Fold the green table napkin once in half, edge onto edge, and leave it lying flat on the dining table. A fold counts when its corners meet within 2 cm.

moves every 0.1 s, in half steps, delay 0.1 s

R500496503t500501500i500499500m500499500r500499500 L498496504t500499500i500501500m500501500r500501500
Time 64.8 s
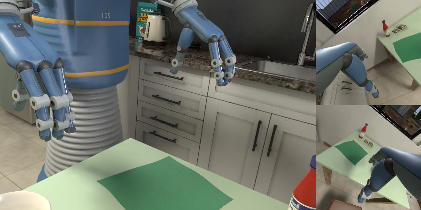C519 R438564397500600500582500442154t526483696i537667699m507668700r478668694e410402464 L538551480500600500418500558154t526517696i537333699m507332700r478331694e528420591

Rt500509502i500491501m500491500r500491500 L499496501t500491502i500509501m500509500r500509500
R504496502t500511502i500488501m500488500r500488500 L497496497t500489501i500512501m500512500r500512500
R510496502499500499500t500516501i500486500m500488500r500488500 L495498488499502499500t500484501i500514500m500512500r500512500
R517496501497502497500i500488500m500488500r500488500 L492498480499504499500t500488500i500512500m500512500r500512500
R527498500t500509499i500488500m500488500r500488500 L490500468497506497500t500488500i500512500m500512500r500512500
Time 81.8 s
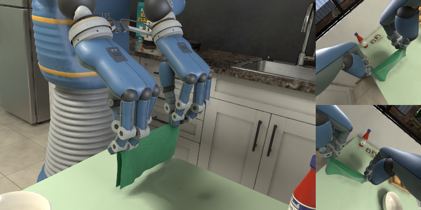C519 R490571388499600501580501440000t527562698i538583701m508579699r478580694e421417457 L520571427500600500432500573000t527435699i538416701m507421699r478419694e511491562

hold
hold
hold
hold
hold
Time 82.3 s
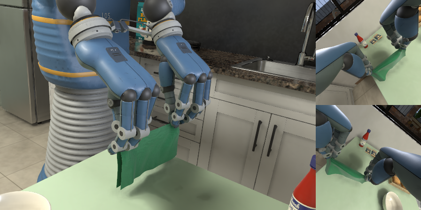C519 R490571388499600501580501440000t527562698i538583701m508579699r478580694e421417458 L520571427500600500432500573000t527435699i538416701m507421699r478419694e511491562

hold
hold
hold
hold
hold
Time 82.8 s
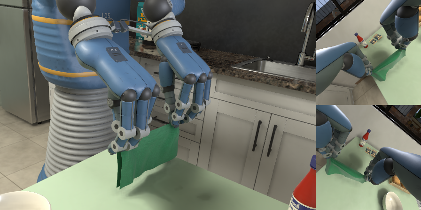C519 R490571388499600501580501440000t527562698i538583701m508579699r478580694e421417458 L520571427500600500432500573000t527435699i538416701m507421699r478419694e511491562

hold
hold
hold
R500496506e499520487 L501494504497500497500
R506492500e508520490 L506490500495500491500
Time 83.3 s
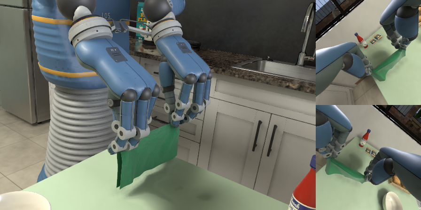C519 R490571388499600501580501440000t527562698i538583701m508579699r478580694e421417458 L520571426500600500432500573000t527435699i538416701m507421699r478419694e511491562

R515486492e523522498 L514486495487500482500
R525484486e535526503 L523482490480500472500
R531486480e549532509 L526486487476500468500
R535490476e562540514 L528492486473500465500
R537498475e569548513 L528502483475500466500
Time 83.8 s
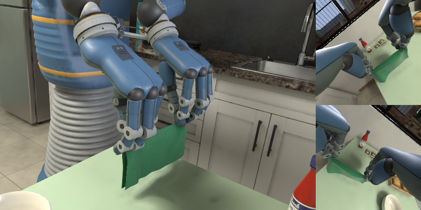C519 R495569385499600501580501440000t527562698i538583701m508579699r478580694e425419459 L524569423516598488433520572000t527435699i538416701m507421699r478419694e514492564

R535504473e567552512 L526508481475500469500
R528508480e558552507 L523510484483500478500
R522506485e542546502 L517510489
Re530536500
hold
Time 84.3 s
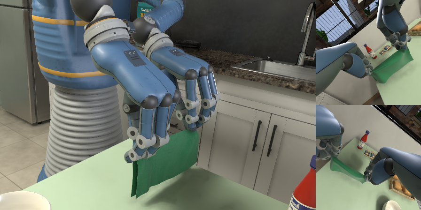C519 R500571380499600501580501440000t527562698i538583701m508579699r478580694e433424461 L530571419529593477437537569000t527435699i538416701m507421699r478419694e513495565

hold
hold
hold
R497498503
hold
